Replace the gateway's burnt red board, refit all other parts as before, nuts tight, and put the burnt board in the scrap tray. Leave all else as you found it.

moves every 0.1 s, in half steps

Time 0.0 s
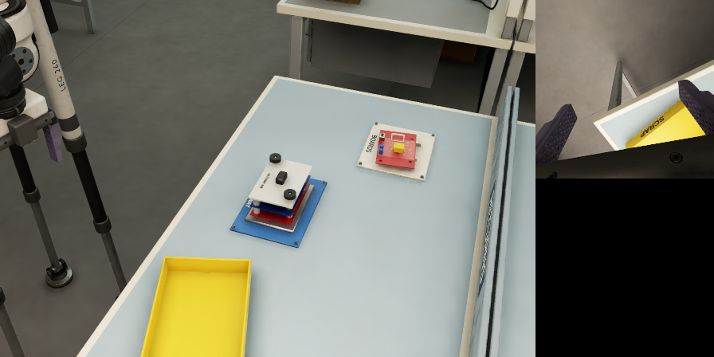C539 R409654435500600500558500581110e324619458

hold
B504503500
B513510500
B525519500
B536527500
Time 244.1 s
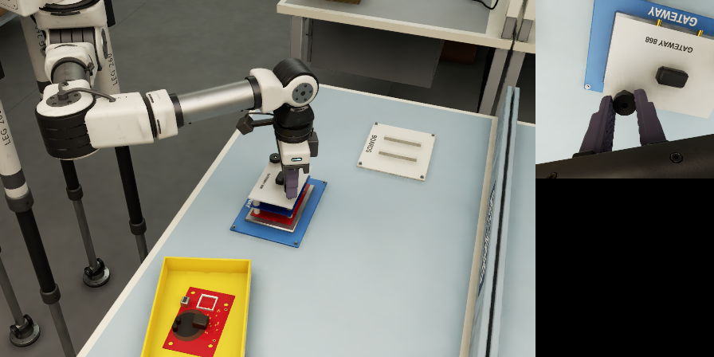C539 R514689469500600500488500599022e427634444

R500512500
R500514500
R500512500
R500510500
hold
R500506500
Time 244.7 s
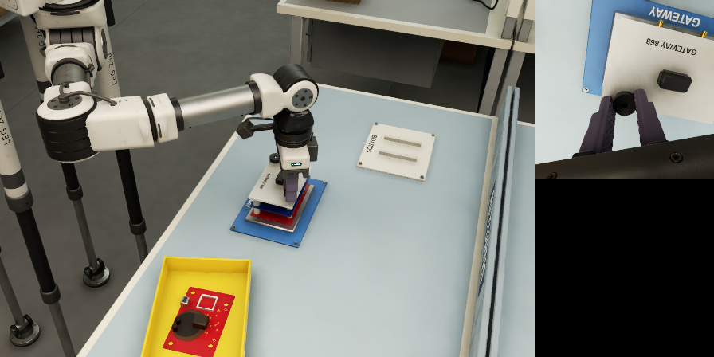C539 R514691470500600500488500599022e427636444

hold
hold
R502506501500546500500
R502506501500592500500e500502500
R502506501500608500500
R500506500500610500500
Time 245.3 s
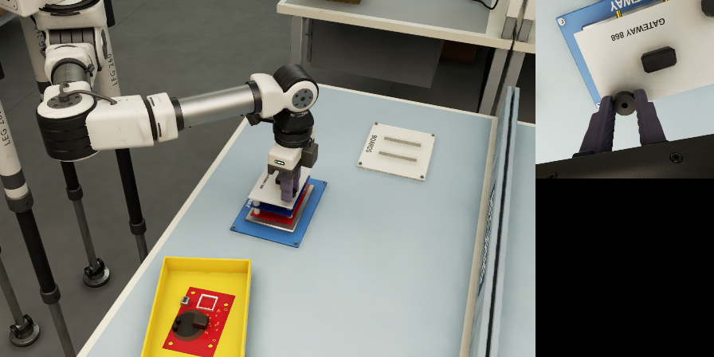C539 R514691470500600500540500592022e427635444

R500506500500612500500
R502506501500612500500
R502506501500610500500
R502504501500610500500
R502504501500612500500
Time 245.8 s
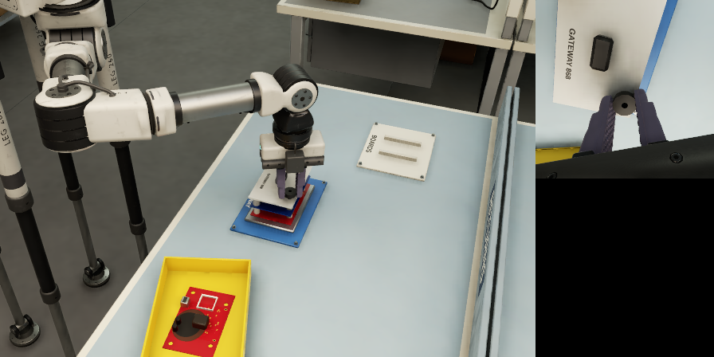C539 R514691470500600500600500503022e427632445

R502504501500612500500
R502504501500612500500
R502504501500612500500
R502504501500612500500
R502504501500610500500
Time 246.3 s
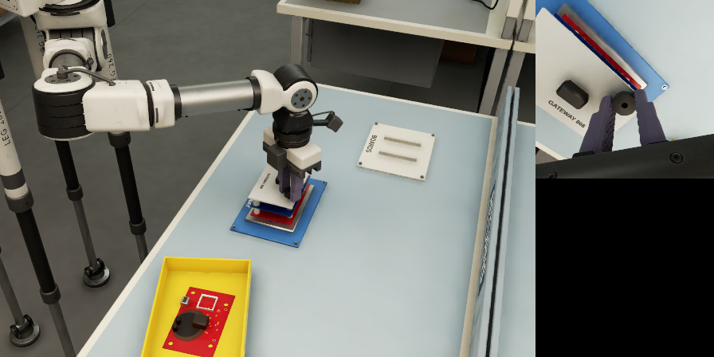C539 R514691470500600500562500422022e427627445

R502504501500610500500
R502504501500612500500
R502504501500612500500
R502504501500612500500
R502504501500612500500
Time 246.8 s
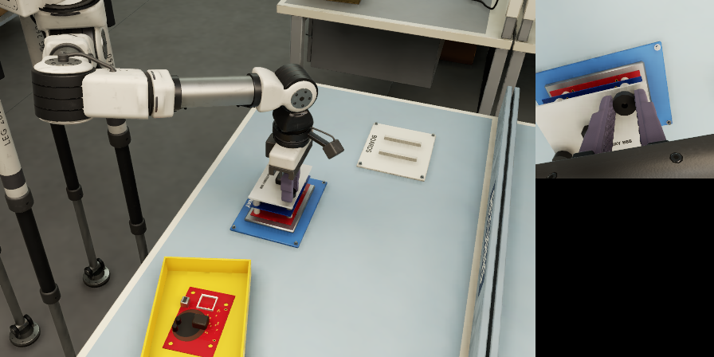C539 R514691469500600500456500410022e427621447

R502504501500612500500
R502502501500610500500
R502502501500610500500e503490504
R502502501500612500500e500510496
R502502501500612500500
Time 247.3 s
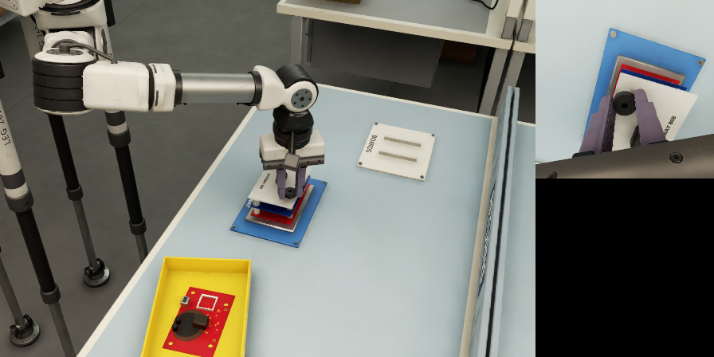C539 R514691469500600500400500492022e427618448

R502502501500610500500e501494503
R502502501500610500500e499510497
R502502501500610500500
R502502501500604500510
R502502501500566500508
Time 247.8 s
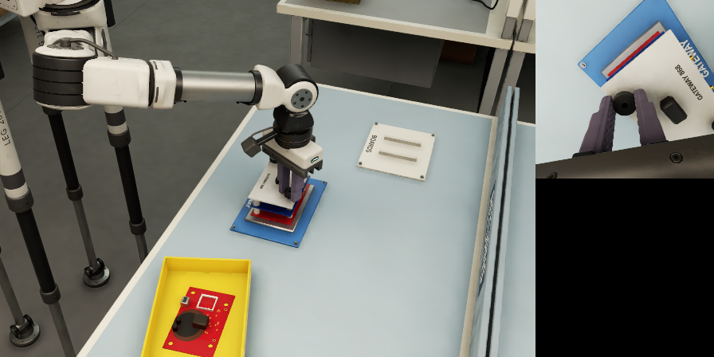C539 R514691469500600500437500578022e427616449

hold
hold
hold
hold
hold
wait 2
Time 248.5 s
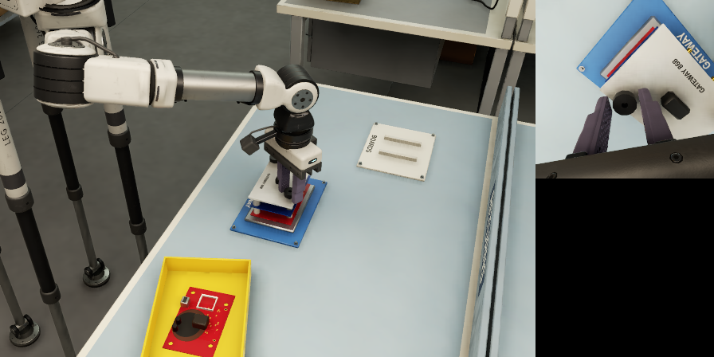C539 R514692470500600500440500580030e428616449

R500500500500456500500
R500500500500412500500
R500500500501394498500e495532488
R500500500500392500500
R500500500500392500500
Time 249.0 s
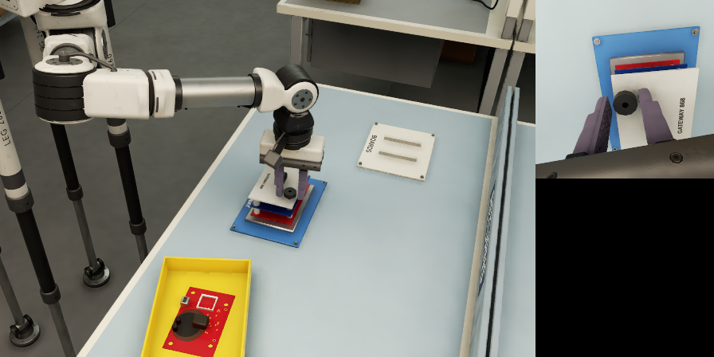C539 R514691470500600500401500510030e427621447

R500500500500392500500
R498500499500392500500
R498500499500392500500
R500500500500392500500
R500500500500392500500
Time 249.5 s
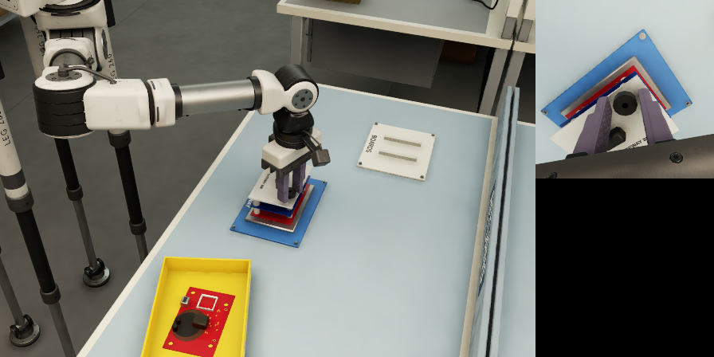C539 R514691470500600500431500428030e427626446

R500500500500392500500
R500500500500392500500
R500500500500392500500
R500500500500392500500
R500500500500392500500
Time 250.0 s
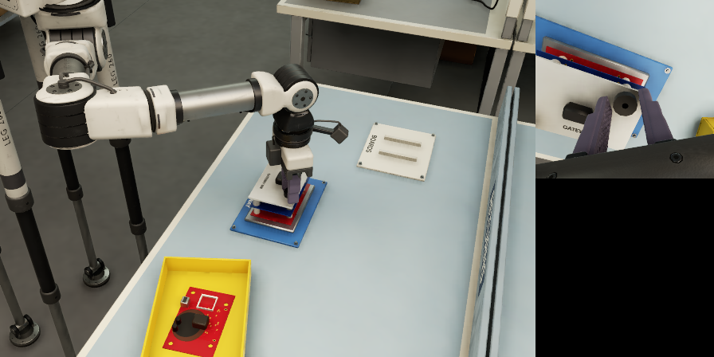C539 R514691470500600500534500406030e427630445

R500500500500392500500
R500500500500392500500
R500500500500392500500e497520496
R500500500500392500500
R500502500502392501500
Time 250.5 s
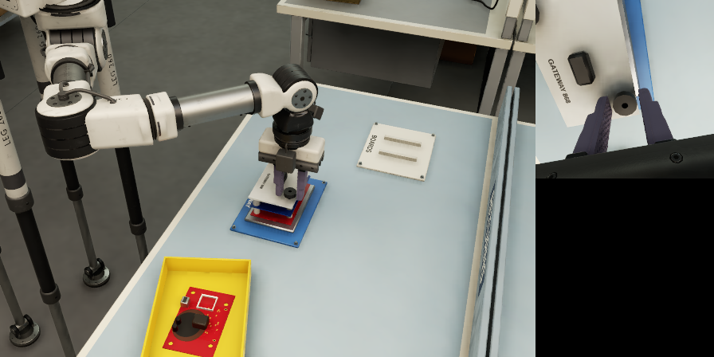C539 R514691470500600500598500479030e427635444

R500500500502392501500
R500500500500394500500
R498500499500394500500
R498500499500392500500
R501500498500392500500
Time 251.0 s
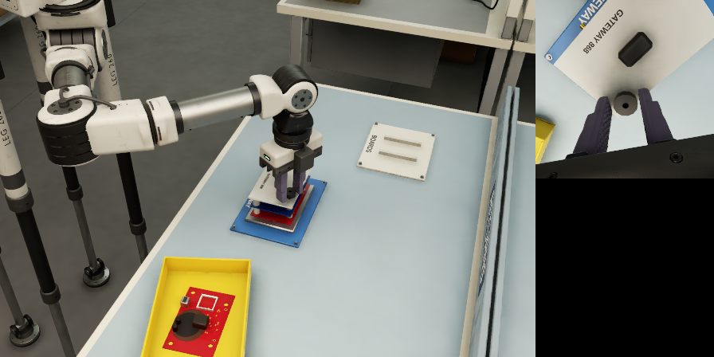C539 R514691469500600500570500571030e427637444

R500500500500392500500
R500500500500392500500
R500500500500398500470
R500500500500430500500
R500500500500466500500
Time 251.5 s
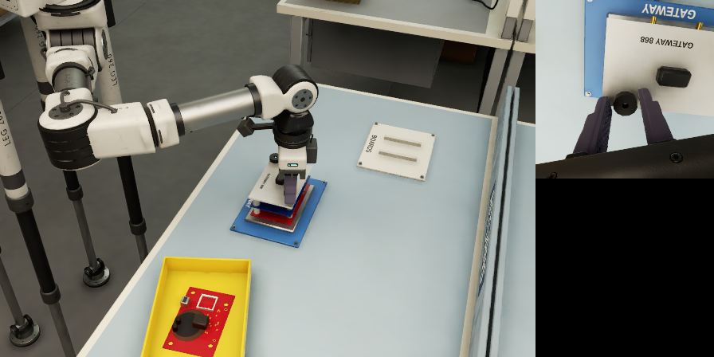C539 R514691470500600500496500600025e427639444

hold
R500500500500506500500
R500500500500546500500
R500500500500586500500e500498500
R500500500500604500500
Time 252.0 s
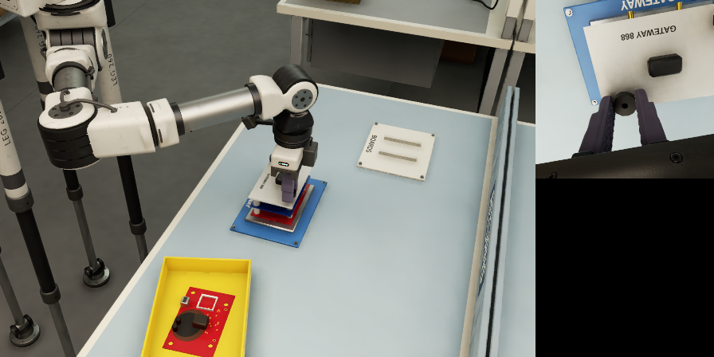C539 R514691470500600500527500596023e427639444

R501500498500608500500
R501500498500610500500
R501500498500610500500
R501500498500610500500
R501500498500608500500
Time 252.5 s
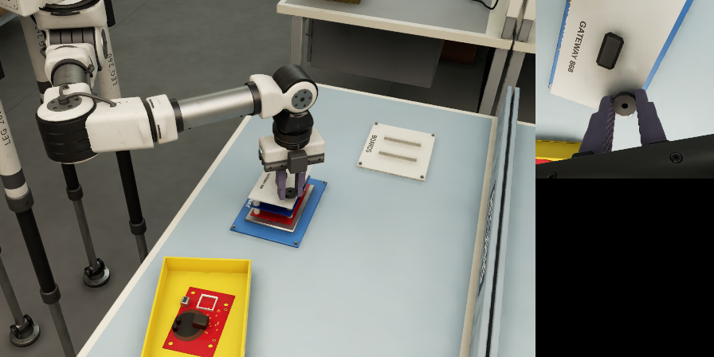C539 R514691470500600500598500518023e427636444

R501500498500608500500
R501500498500610500500e502496501
R498500499500610500500
R498500499500608500500
R498500499499608502500
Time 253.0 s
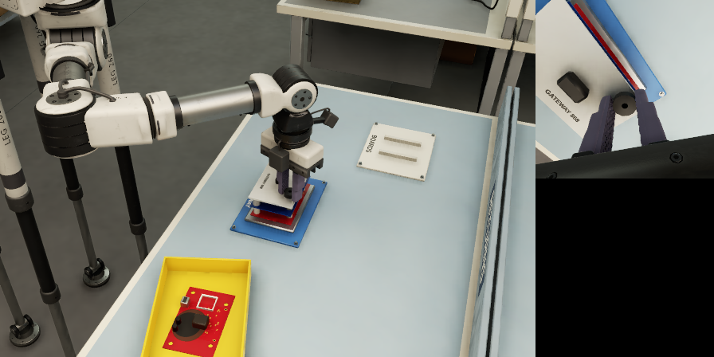C539 R514691470501600500568500426023e427634444

R500500500500610500500
R498500499500610500500
R498500499500610500500
R498500499500608500500
R500500500502608501500
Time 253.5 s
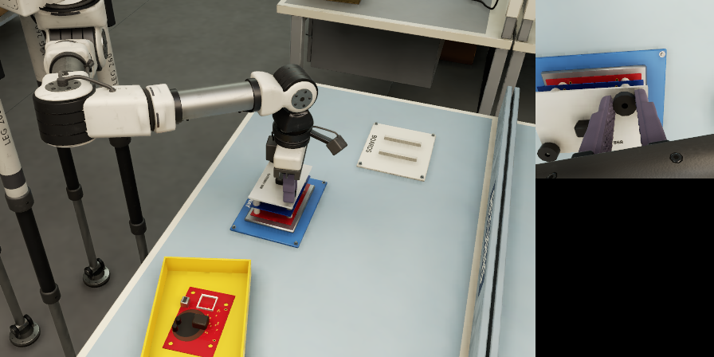C539 R514691470501600500483500402023e427629445

R500500500500610500500
R500500500500610500500
R500500500502608501500
R500500500500608500500
R500500500500610500500
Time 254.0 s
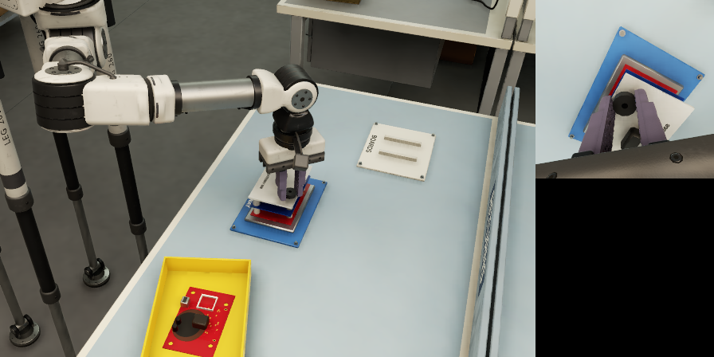C539 R514692469500600500404500473023e427624446

R500500500500610500500
R500500500500608500500e500484504
R500500500500608500500
R500500500500608500500
R500500500500602500510
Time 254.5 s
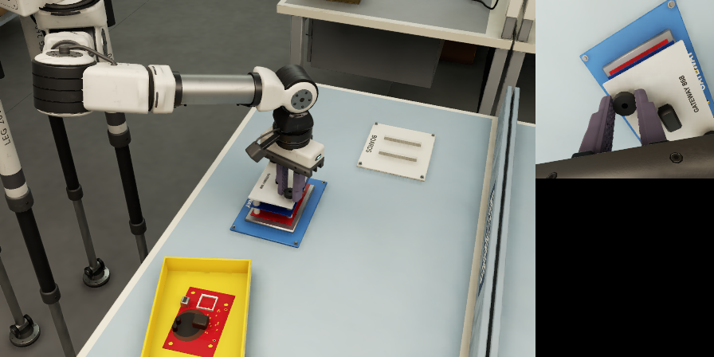C539 R514692469500600500426500567023e427618448

R502500501500564500507
R502500501500524500500
hold
hold
hold
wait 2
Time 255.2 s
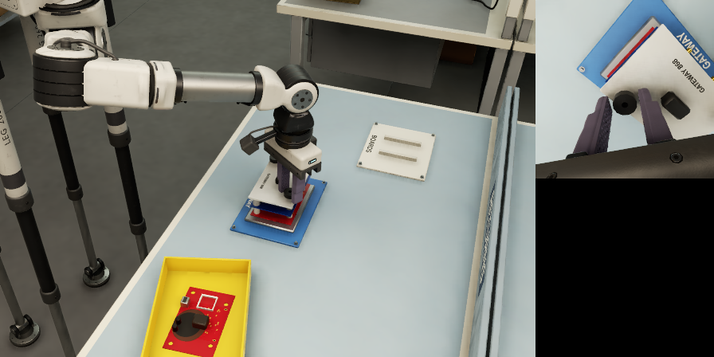C539 R514692469500600500440500580030e427616449

R500500500500454500500
R498500499500410500500
R498500499500394500500
R500500500500392500500
R500500500500392500500
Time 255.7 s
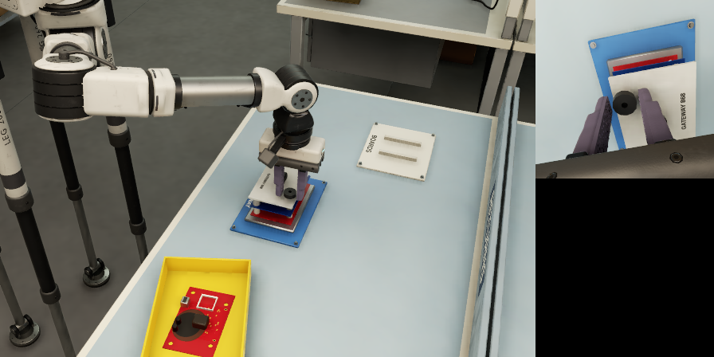C539 R514691470500600500402500520030e427621447

R499500497500392500500e497528492
R500500500500392500500
R500500500500392500500
R500500500500392500500
R500500500500392500500
